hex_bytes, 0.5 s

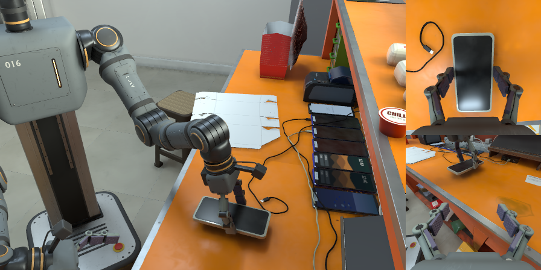R -169 599 435, 86 37 35, 38 0 -92, 100. L 77 611 565, 28 95 -10, -34 0 -94, 83. Camera 650, 0 56 83, 100 0 0

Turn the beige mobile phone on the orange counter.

7FF8017FB8008008000EA675A597899607F83BB4DC
